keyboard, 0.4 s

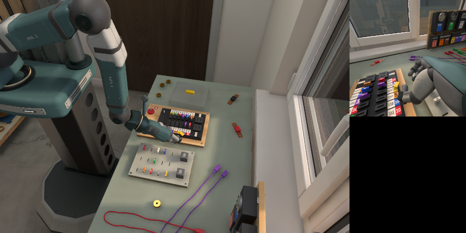R -2 775 628, 55 70 45, 65 -1 -76, 17, tips 17 24 107, 17 70 107, 7 43 74. Base. Camera 1533, 0 73 68, 100 1 0

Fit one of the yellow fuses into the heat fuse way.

> d24 f17 w21 q2 l1
